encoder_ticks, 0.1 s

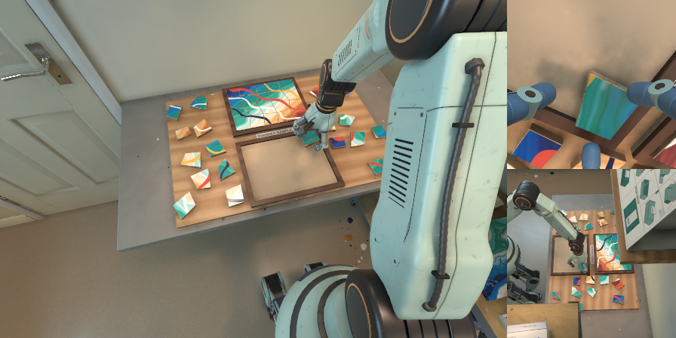R joints 13 30 109 5 31 -18, 452 -107 51, 3 1 -100, 100 1 4, 67, tips 0 -41 144, 36 21 144, -37 21 144. Torso joints 273. Base. Camera 37 195 685, 47 -11 -87, -23 -97 0
2198,2392,3286,2107,2406,1844,67,0,-41,144,36,21,144,-37,21,144,273,0,0,2048

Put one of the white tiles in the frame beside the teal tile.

2193,2386,3287,2109,2411,1858,62,0,-38,142,33,19,142,-33,19,142,273,0,0,2048
